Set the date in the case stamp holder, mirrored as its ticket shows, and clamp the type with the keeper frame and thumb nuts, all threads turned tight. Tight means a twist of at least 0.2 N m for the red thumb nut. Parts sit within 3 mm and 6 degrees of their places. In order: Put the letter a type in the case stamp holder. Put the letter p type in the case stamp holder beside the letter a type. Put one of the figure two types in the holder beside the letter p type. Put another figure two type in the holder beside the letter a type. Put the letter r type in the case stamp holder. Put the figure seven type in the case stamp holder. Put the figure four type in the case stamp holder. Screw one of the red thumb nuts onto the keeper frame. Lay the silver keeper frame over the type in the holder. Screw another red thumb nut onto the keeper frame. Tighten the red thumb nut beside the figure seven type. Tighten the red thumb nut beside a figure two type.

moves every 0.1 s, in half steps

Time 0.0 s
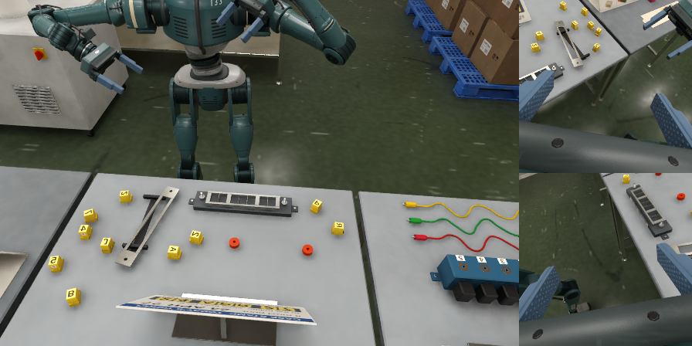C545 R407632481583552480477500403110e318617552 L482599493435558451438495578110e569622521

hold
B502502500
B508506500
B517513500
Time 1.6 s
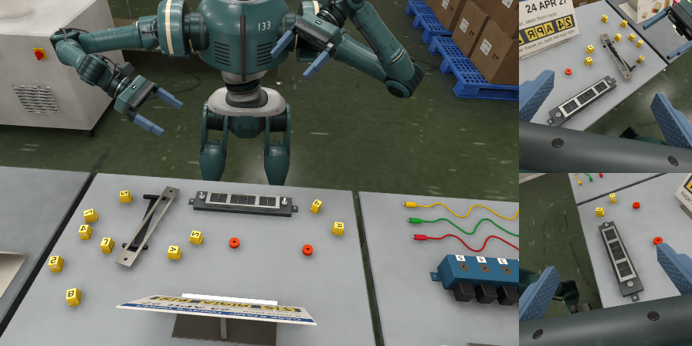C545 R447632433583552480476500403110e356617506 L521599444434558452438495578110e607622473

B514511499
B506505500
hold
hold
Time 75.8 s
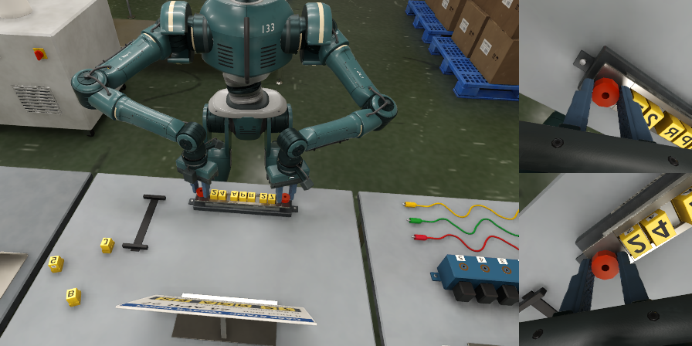C545 R460693423501600499583499444028e392621451 L524693419499600500402500481028e589639456

R502500499503614501500 L500500500497612499500
R502500499503614501500e504506499 L500500500497612499500
R502500499504614500500 L500500500497612499500
R502500499504610500500 L500500500497610499500
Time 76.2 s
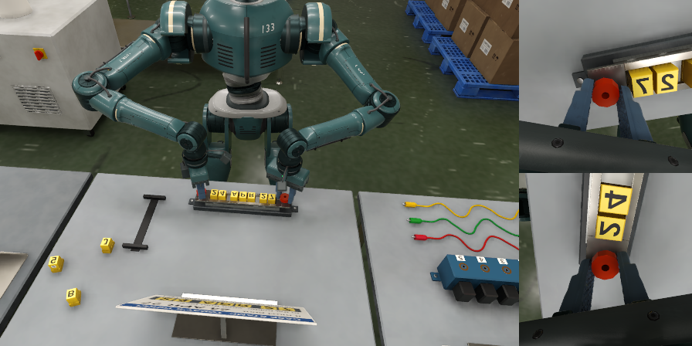C545 R460693423500600498517498401028e392623452 L524693419500600501418499557028e590635455

R502500499504612500500 L500500500496612500500
R502500499504612499500 L500500500496612500500
R502500499504612499500 L499500498496610500500
R501500497504612499500 L499500498496610500500
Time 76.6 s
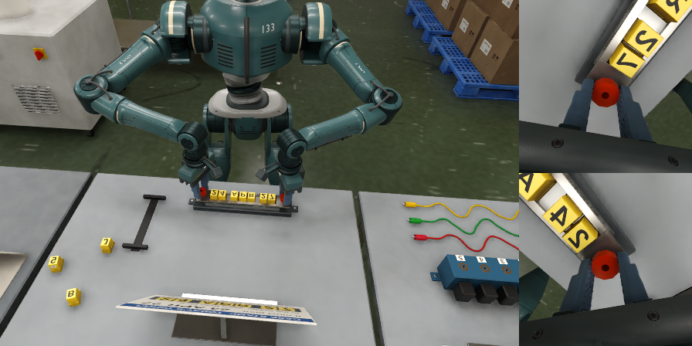C545 R460693423499600498441498419028e392626452 L524693419500600502483498598028e590632453

R501500497504614499500e501510502 L499500498496612500500
R501500497503612497500 L499500498496612501500
R501500497503612497500 L499500498496612501500e506480498
R501500497503612497500 L499500498494610502500
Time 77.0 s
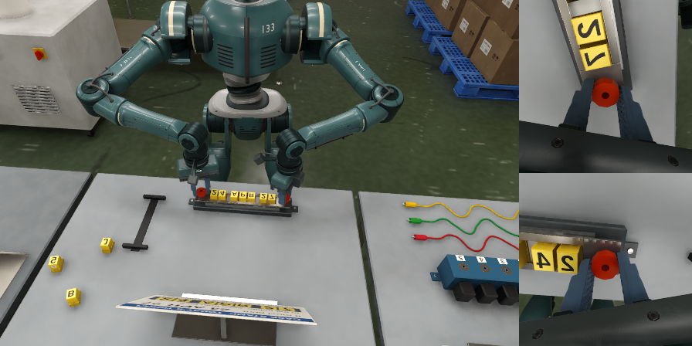C545 R460693423499600499403499476028e392628453 L524693419501600502550498586028e590629452

R501500497503612497500 L499500498496610501500
R501500497501612497500 L499500498497610503500
R501500497501614497500 L499500498497614503500
R499500498501614497500 L499500498497612503500
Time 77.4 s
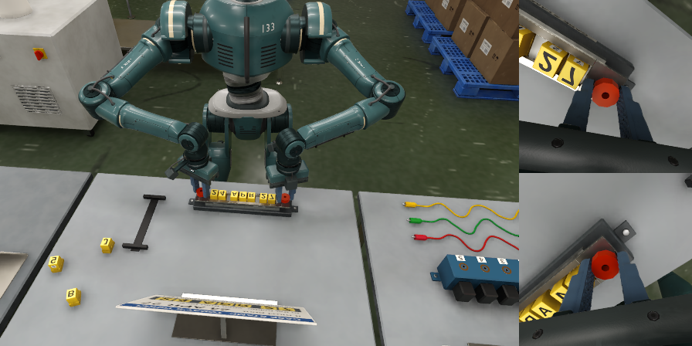C545 R460693423499600500421499562028e392632454 L524693419501600501599499515028e590626451

R499500498499612498500e498510505 L499500498497610503500
R499500498499614498500 L499500498499612503500
R499500498499614498500 L499500498499612503500
R499500498499590498500 L497500499499588503500
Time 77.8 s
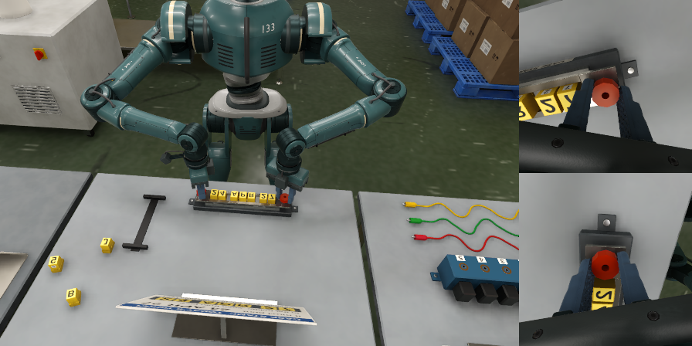C545 R460693423500600500490499600028e392635455 L524693419501600500580499440028e590624451

R499500498499546498500 L497500499499544503500
R499500498499514498510 L497500499499514503510
R499500498499500498505 L497500499501502502505
L500500500
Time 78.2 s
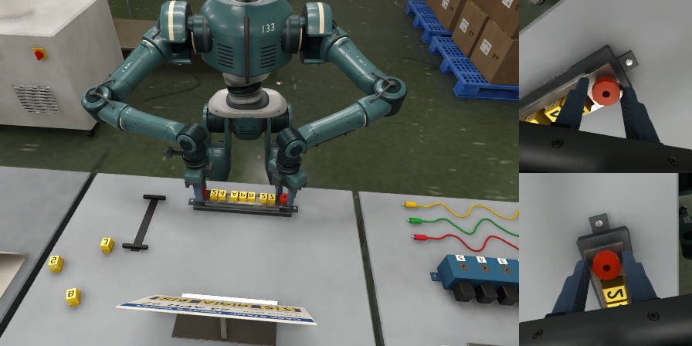C545 R460693423500600500510500599036e392636456 L523693419500600500566500425036e590623451

hold
R501500502500476500500 L501500502498474501500
R501500502500434500500 L500500500500432500500
R500500500499400498500 L500500500501400502500
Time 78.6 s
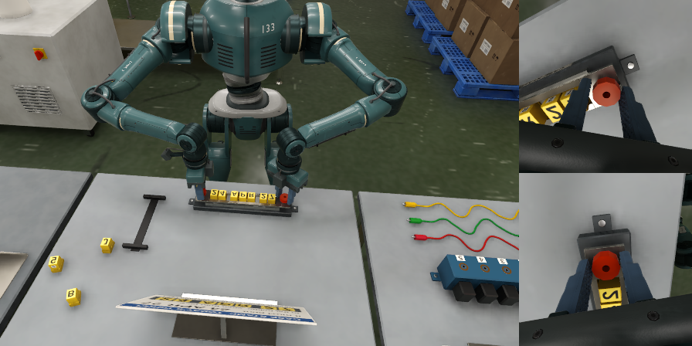C545 R460693423500600500489500599033e392635455 L524693419500600500581500441033e590624451

R500500500499388498500 L500502500501390502500
R500500500497386499500e499476492 L500502500501386502500
R500500500498388501500 L499500498500386500500
R500500500500388500500 L500500500500388500500
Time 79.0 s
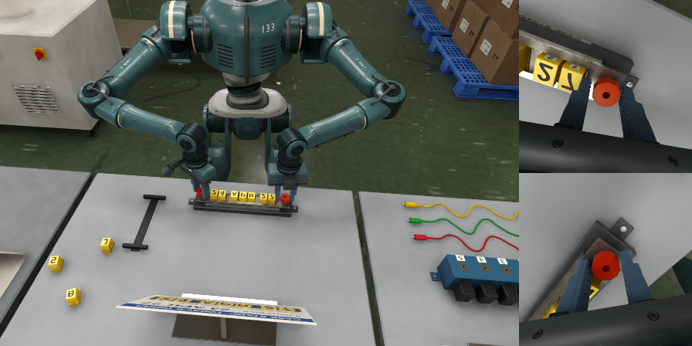C545 R460693423500600500421500562033e392631454 L524694419500600500599500517033e590627452

R500500500500386500500 L500500500501388502500e501506502
R500500500499388498500 L500500500501388502500
R500500500499388498500 L502500499501386502500
R500500500499388498500 L500500500501386502500
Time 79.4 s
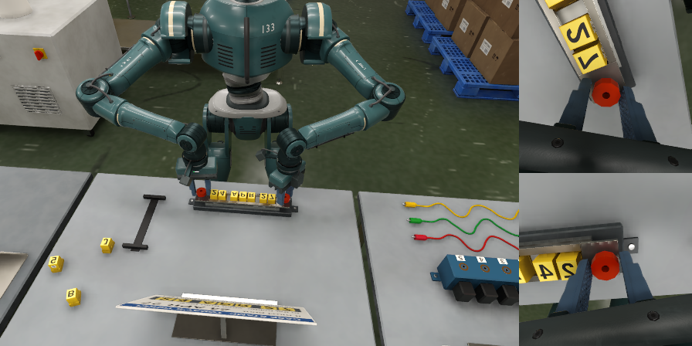C545 R460693423501600500401501486033e392629453 L524693419500600500556500583033e590628453

R500500500499386498500 L500500500501386502500
R500500500500386500500 L500500500500388500500
R499500498498388501500 L500500500502388499500
R500500500497388499500e502482495 L500500500501388502500
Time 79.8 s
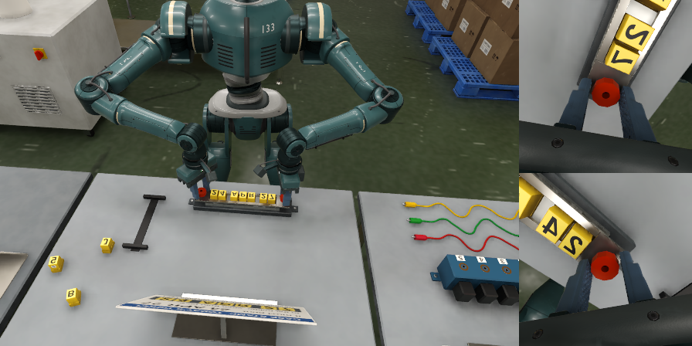C545 R460693423500600500442500419033e392626452 L524693419500600500479500598033e590632453

R500500500499386498500 L500502500501386502500
R500498500499386498500 L502500499500386500500
R500502500500388500500 L500500500500388500500
R500500500500386500500 L500500500501388502500
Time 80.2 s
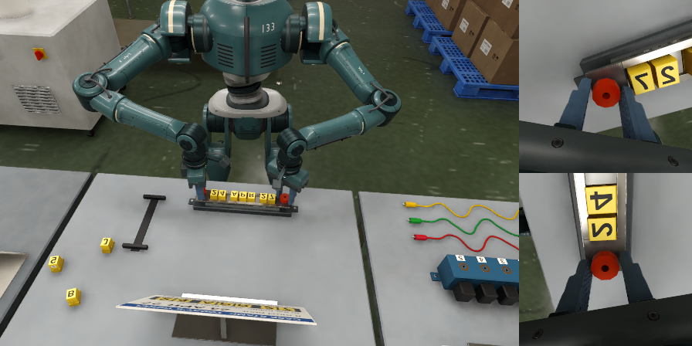C545 R460693423501600500519500402033e392623452 L524693419500600500415500553033e590635455

R502500499500386500500 L500500500501388502500
R500500500499386498500 L500500500501386502500
R500500500499386498500 L498500501502386499500
R500500500499388498500e502482495 L498500501500386500500
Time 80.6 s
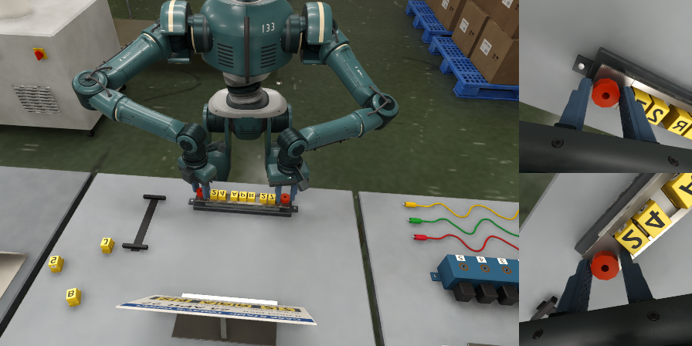C545 R460693423501600500584500446033e392622451 L524693419500600500403500475033e589639456

R500500500500388500500 L500500500501386502500
R501500502498386501500 L502502499501386502500
R501500502499388498500 L500500500501388502500
R500500500499386498500 L498500501500388500500e493516505
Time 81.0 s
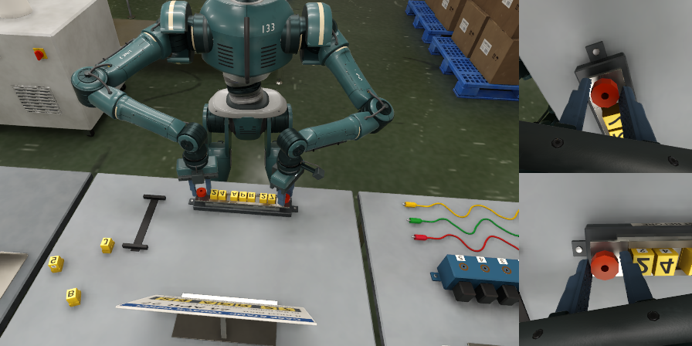C545 R460693423501600500597499522033e392619450 L524694419499600500451499413033e588644458

R500500500500386500500 L500500500502386499500
R500500500498410501500 L500500500503410501500
R500500500500454500500 L500500500501452502500
hold
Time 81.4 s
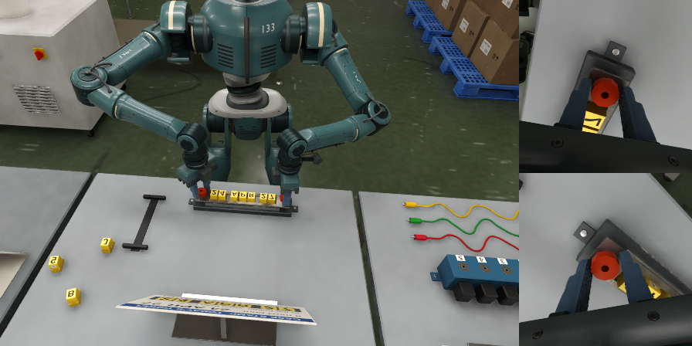C545 R460693423500600500567500574033e393618450 L524694419500600500510500400033e587647459

hold
R500500500500500500500
hold
hold
R500500500500500500495 L500500500500500500495
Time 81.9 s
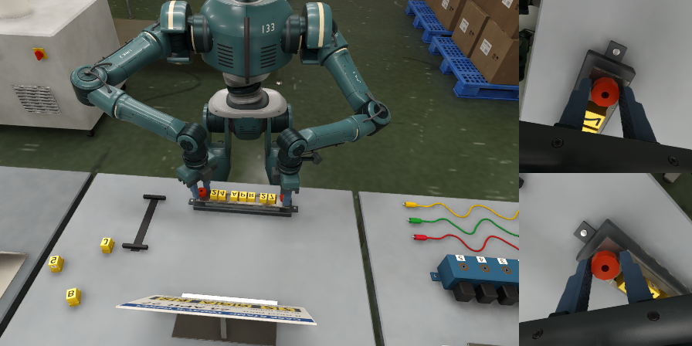C545 R460693423500600500567500575032e393618450 L524694419499600500510500400033e587647459

hold
R500500500500500500495
L500500500499500498495
R500500500500500500495
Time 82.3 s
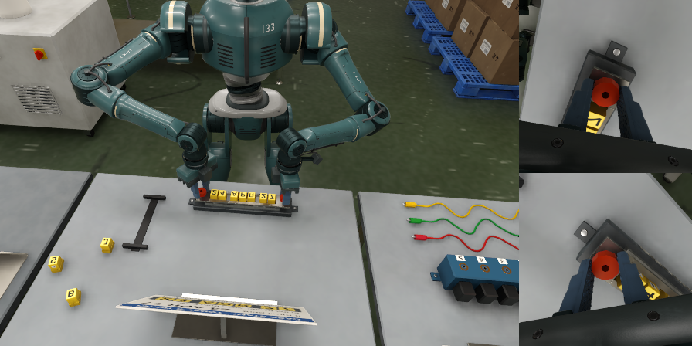C545 R460693423500600500566500575028e393618450 L524694419500600500510500401028e587647459

L500500500500500500495
R500500500500524500500 L500500500500524500500
R500500500500568500500 L500500500499568498500
R500500500500600500500 L500500500499600498500
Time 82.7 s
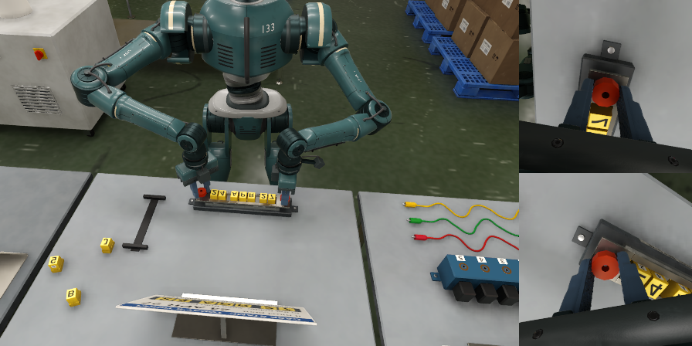C545 R460693423501600500586500551028e393618450 L524694419500600500480500402028e587646458

R500500500501610502500e500502500 L500500500497610499500
R500500500501614502500 L502500499497614499500
R500500500503614501500 L502500499497614499500
R500500500503612501500 L501500497497614499500
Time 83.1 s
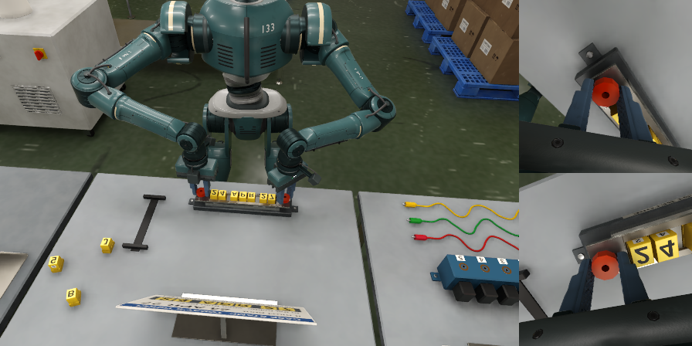C545 R460693423501600499596499473028e392620451 L524694419500600501415500447028e589641457

R500500500503612501500 L499500498497612499500
R500500500503612501500 L499500498497612499500
R500500500503614501500 L499500498496614500500
R502500499504614500500 L499500498496614500500
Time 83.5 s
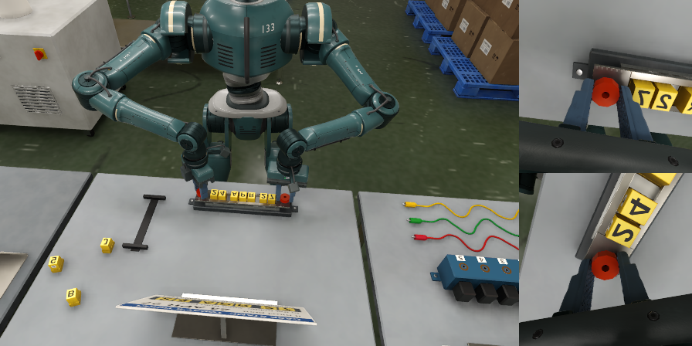C545 R460693423500600499548499412028e392622452 L524694419500600501403500525028e589637455

R502500499504612500500 L499500498496612500500
R502500499504614499500e501508502 L499500498496614500500
R502500499504614499500 L499500498496614500500
R502500499504614499500 L499500498496614500500
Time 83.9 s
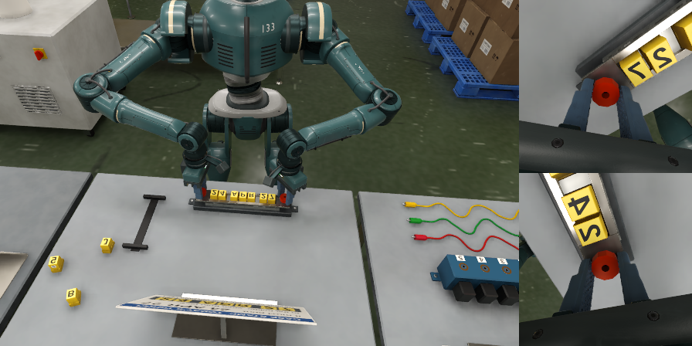C545 R460693423500600498480498402028e392624452 L524694419500600501442499581028e590633454

R502500499504614499500 L499500498496614501500
R501500497504614499500 L499500498496614501500
R501500497503614497500 L499500498496614501500
R501500497503614497500e497506503 L499500498496614501500
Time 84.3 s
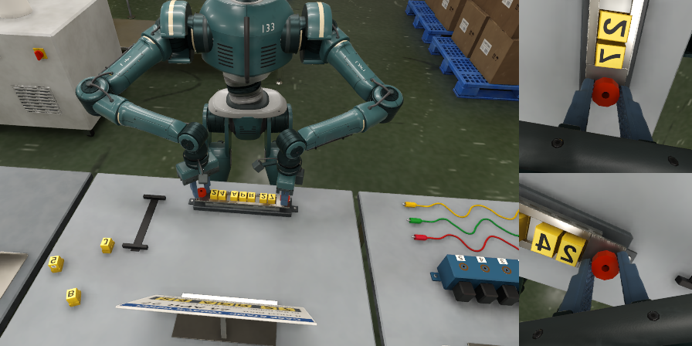C545 R460693423499600499410499456028e392628453 L524694419501600501529498596028e590630453

R501500497503614497500 L499500498496614501500
R501500497503614497500 L499500498496614501500
R501500497501612497500 L497500499497612503500
R499500498501614497500 L497500499497614503500
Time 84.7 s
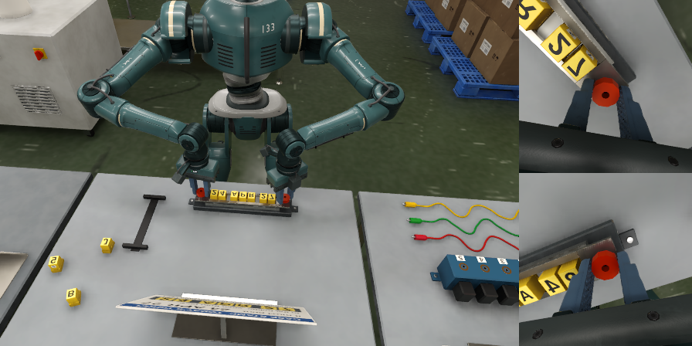C545 R460693423499600500406499534028e392630453 L524694419501600501589498545028e590627452

R499500498501614497500 L497500499497614503500
R499500498501614497500 L497500499499614503500
R501500497499614498500 L498500501499614503500
R501500497499614498500 L500500500499614503500
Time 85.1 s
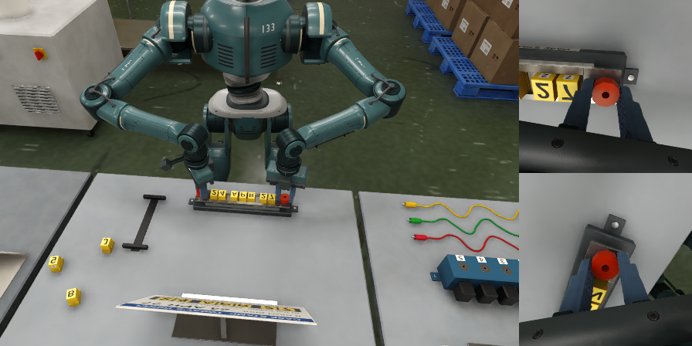C545 R460693423499600500460499592028e392634455 L524694419501600500594499467028e590625451

R501500497499612498500e499512507 L500500500499612503500
R499500498499590498500 L500500500499590503500
R499500498499548498500 L500500500501546502500
R499500498499514498510 L500500500501512502510
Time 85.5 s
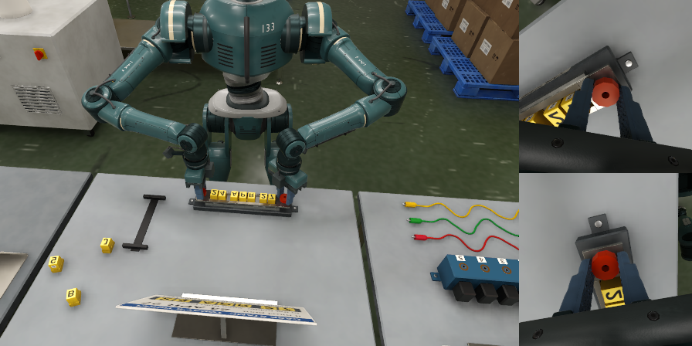C545 R460693423500600501510499600028e392636455 L524694419501600500566499425029e590623451

R499500498499500498505 L500500500501502502505
hold
hold
L500500500500498500500
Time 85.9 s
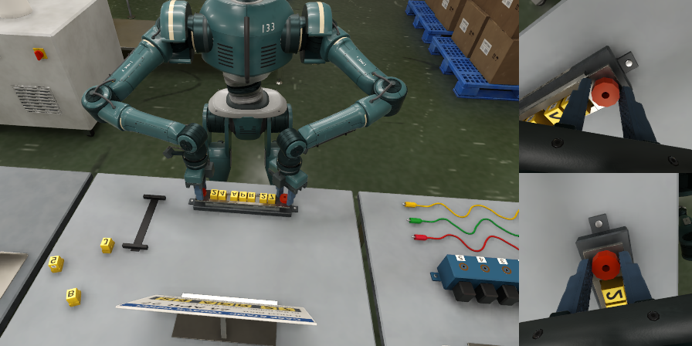C545 R460693423500600500510500600033e392636456 L524694419500600500566500425033e590623451

hold
R501500502500476500500 L500500500500476500500
R501500502500434500500 L500500500500436500500
R503500501499400498500 L500502500501404502500
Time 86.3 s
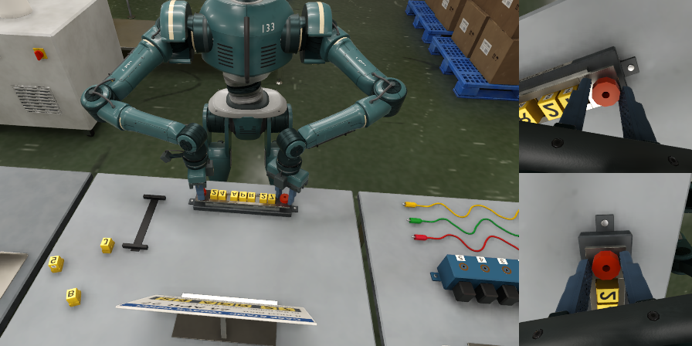C545 R460693423500600500480500598033e392635455 L524694419500600500585500447033e590624451

R500502500499388498500 L500502500501392502500
R500500500499386498500 L499500498500390500500e501508502
R500500500498386501500 L499498498500392500500
R500500500498386501500e499478492 L500500500501394502500
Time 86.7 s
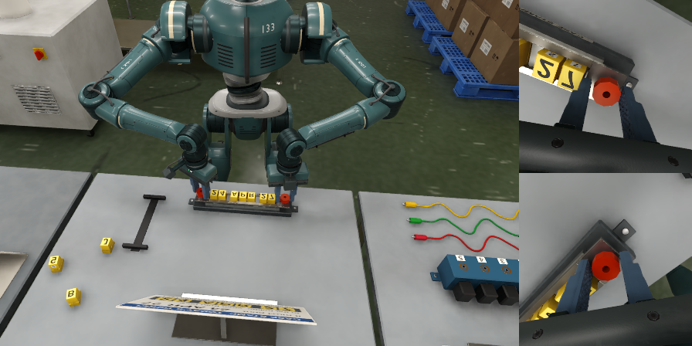C545 R460693423501600500421500562033e392632454 L524694419500600500599500512033e590626452

R500500500500386500500 L500500500501392502500
R500500500499386498500 L500500500501390502500
R500500500499386498500 L500500500500390500500
R500500500499388498500 L500500500500392500500
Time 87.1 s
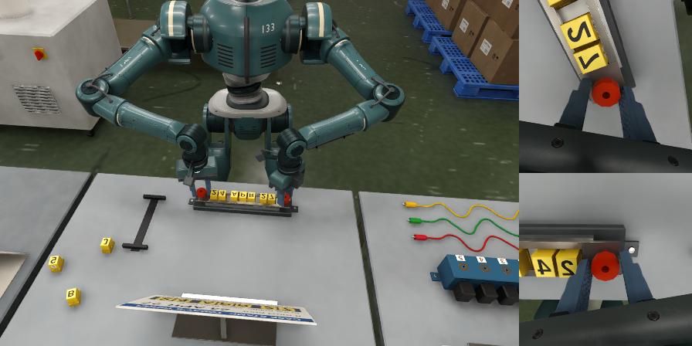C545 R460693423501600500403501475033e392629453 L524694419500600499555500584033e590629453

R500500500500386500500 L500500500501392502500
R500500500500386500500 L500502500501392502500
R500500500499386498500 L502500499501392502500e499508503
R500500500499388498500 L500500500501392502500
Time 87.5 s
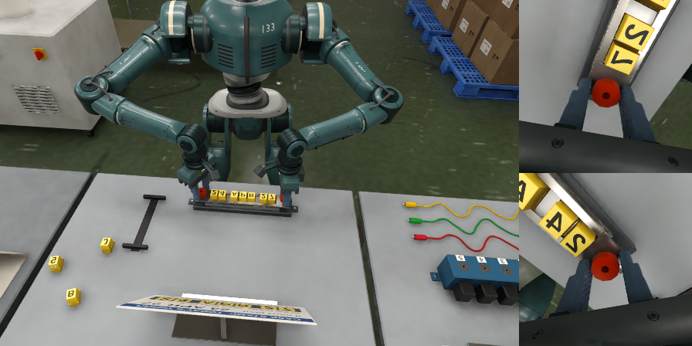C545 R460693423501600500451501413033e392626452 L524694419500600500482500598033e590631453

R500500500497388499500e500484496 L500500500501392502500
R500500500497386499500 L500500500502390499500
R500500500500386500500 L500500500502390499500
R500500500500386500500 L500500500500390500500
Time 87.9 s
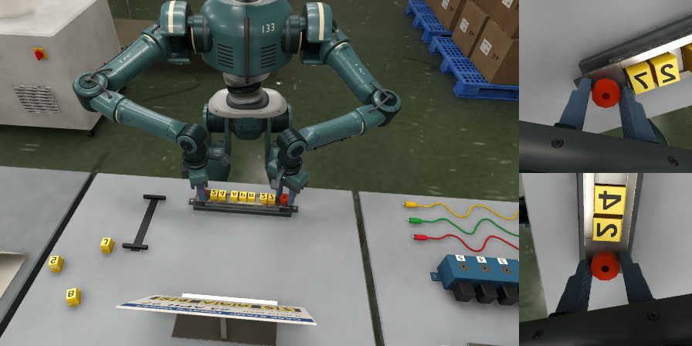C545 R460693423500600500529500404033e392624452 L524694419500600500418500557033e590634454

R500500500500388500500 L500500500501392502500
R500500500500386500500 L500500500501392502500
R500500500499386498500e502480495 L500500500500392500500
R500500500499386498500 L501500502500392500500
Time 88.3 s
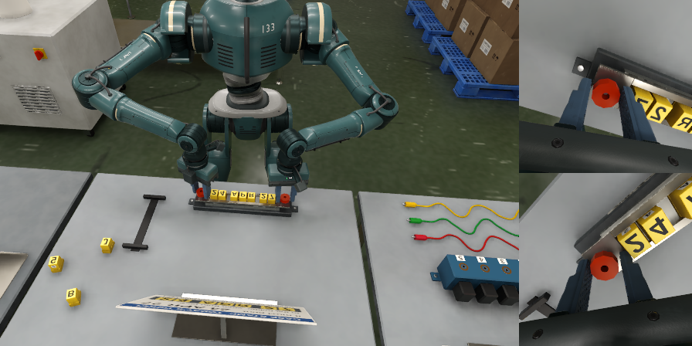C545 R460693423501600500589499455033e392621451 L524694419500600500401500483033e589638456

R500500500500388500500 L500500500501394502500
R500500500500388500500 L500502500501392502500
R500500500499388498500 L500500500500392500500
R498500501499386498500 L498500501500414500500
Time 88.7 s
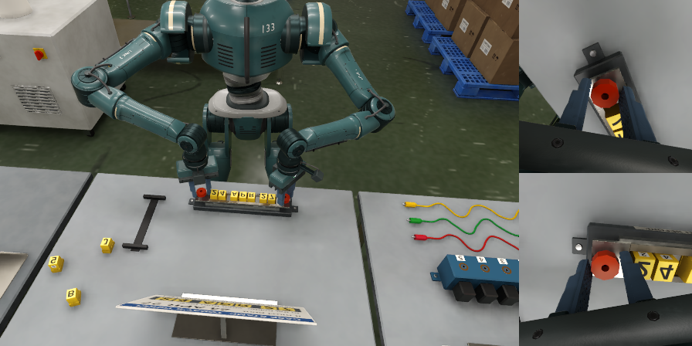C545 R460693423501600500597499523033e393619450 L524694419500600499434499425033e588642457

R501500502499386498500 L498500501500456500500
R500500500500412500500
R500500500500454500500
hold
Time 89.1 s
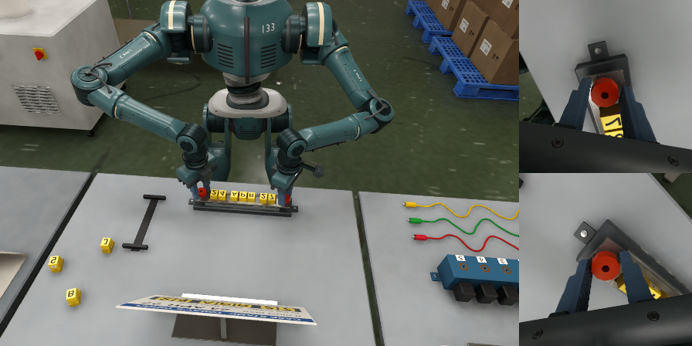C545 R460693423501600500566499575033e393618450 L524694419500600499449499414033e588643458

R500500500500498500500
hold
hold
R500498500 L503500501
R501496502498500501495 L503498501500500500495
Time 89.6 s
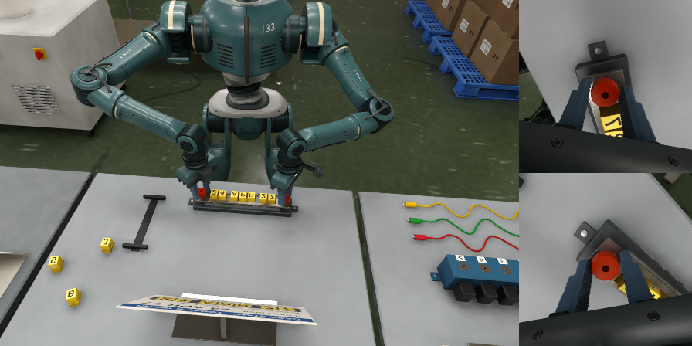C545 R460693423500600501566499575033e393618450 L524694419500600499449499414033e588643458

hold
R500500500
R500500500502500499495 L500500500500500500495
hold
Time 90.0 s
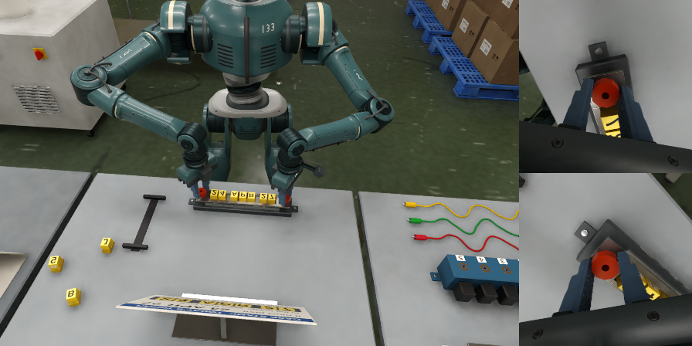C545 R460693423500600500566500575028e393617450 L524694419500600499449499414028e588643458

L500500500500500500495
R500500500502508499505 L500500500500506500500
R500500500502544499500 L500500500500542500500
R502500499502584499500 L500500500500584500500
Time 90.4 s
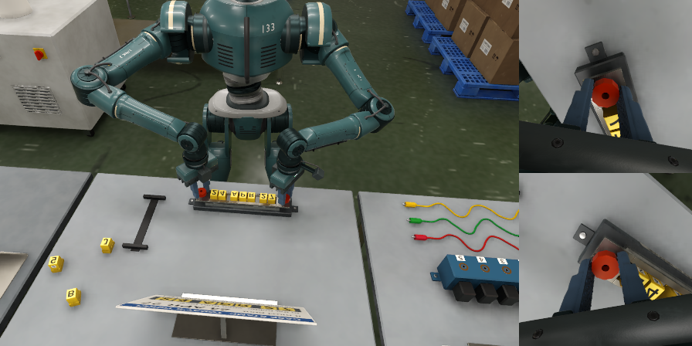C545 R460693423500600500580500560028e393618450 L524694419500600499433499426028e588643458

R502500499502606499500e502502499 L500500500499606498500
R502500499502610499500 L501500502499608498500
R502500499502610499500 L501500502499608498500
R502500499502610499500 L501500502499610498500
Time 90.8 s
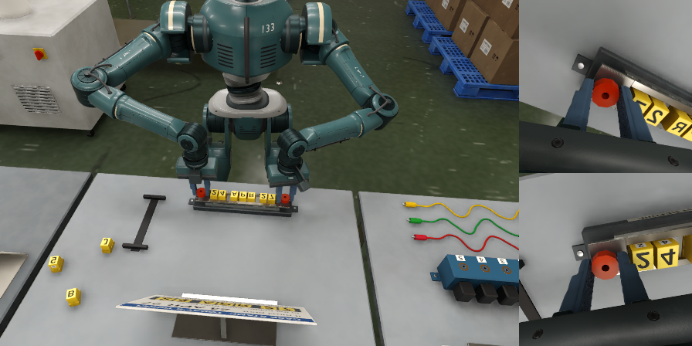C545 R460693423500600499599500486028e393619450 L524694419499600500400499493028e589639456

R502500499502610499500 L501500502499610498500
R502500499502610499500 L501500502497610497500
R502500499502612499500 L501500502497610497500
R502500499502610499500 L503500501497608497500
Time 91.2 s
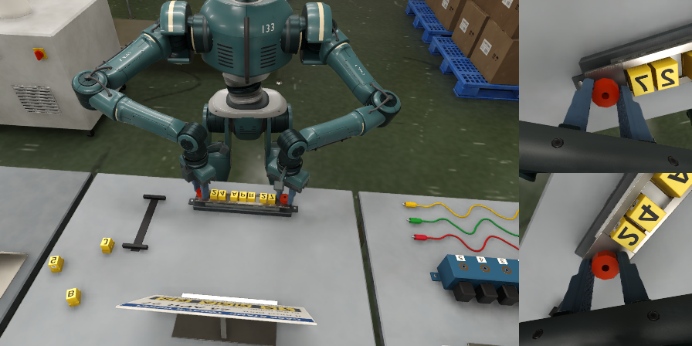C545 R460693423500600499561499421028e392622451 L524694419499600501424499565028e590635455

R502500499502612499500 L503500501497610497500
R502500499502612499500 L503500501495610498500
R502500499502610499500e499508503 L503500501495610498500
R502500499502610499500 L503500501496610500500
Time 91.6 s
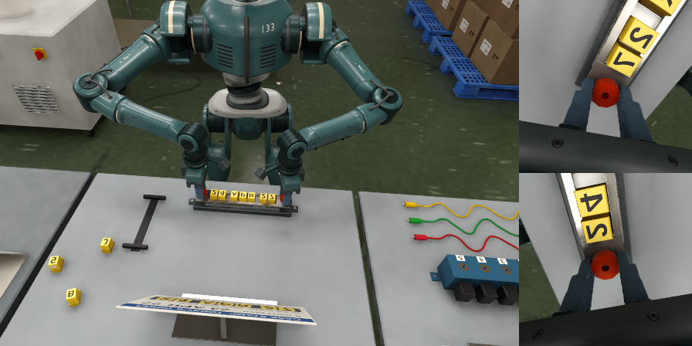C545 R460693423500600499487499401028e392624452 L524694419500600502492498600028e590632454

R502500499502610499500 L502500499496610500500
R500500500502612499500 L502500499496610500500
R500500500502610499500 L502500499494608500500
R500500500502610499500 L502500499494608500500
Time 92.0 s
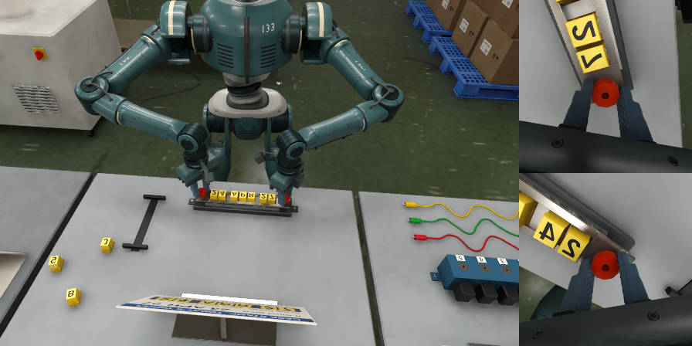C545 R460693423500600499420499440028e392627452 L524694419500600502564498577028e590629452

R502500499502612499500e499508503 L502500499496612501500
R502500499502612499500 L502500499496612501500
R502500499501610497500 L502500499496610501500
R500500500501612497500 L502500499496604501500
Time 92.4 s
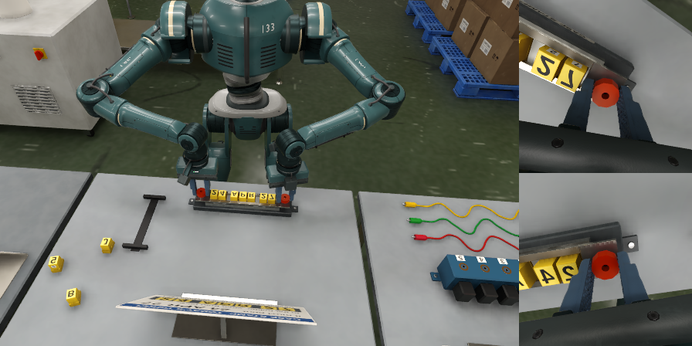C545 R460693423499600499400499504028e392629453 L524694419501600501598499520028e590626452

R502500499501612497500 L502500499497570503500
R502500499501606497500
R502500499501570497500
hold
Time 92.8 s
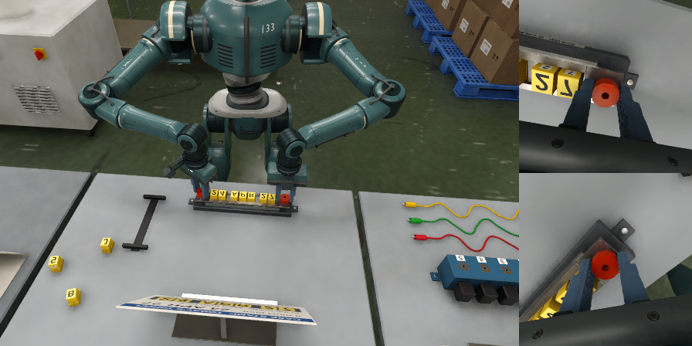C545 R460693423500600500423500564028e392632454 L524694419501600500600499492028e590626452

R500500500500514500500
hold
hold
R502500499500552500500e500502500 L500500500498550501500e501488497
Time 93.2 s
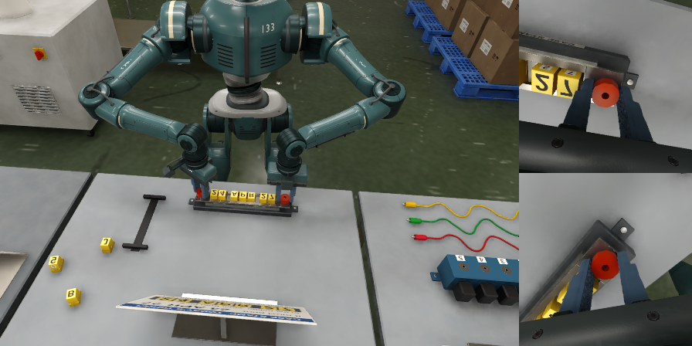C545 R460693423500600500426500567028e392632454 L524694419501600500599499489028e590626452

R502500499500590500500 L500500500500588500500
R502500499500574500500 L500500500500576500500
R502500499500536500500
L500500500
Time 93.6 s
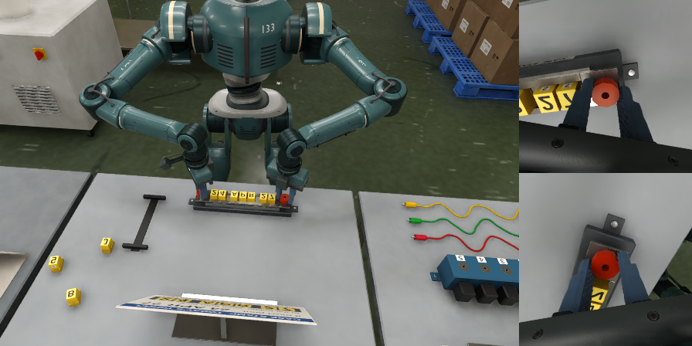C545 R460693423500600500455500590028e392633455 L524694419500600500589500454028e590624451

hold
R500500500500508500510 L500500500500508500510
R500500500500508500506 L500500500500508500506
hold
